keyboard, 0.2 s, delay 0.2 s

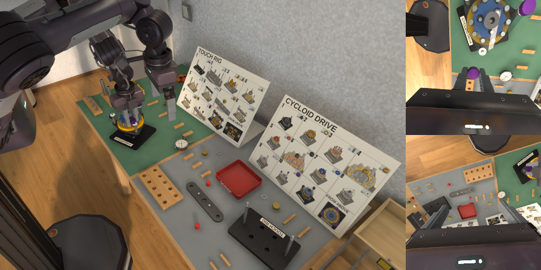R -108 469 629, 0 100 0, -45 0 89, 110. L -269 695 832, 0 100 0, 79 0 61, 24. Base. Camera 869, 0 68 73, 100 0 0

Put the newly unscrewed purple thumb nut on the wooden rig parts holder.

L> d2 f6 s12 e24 x24
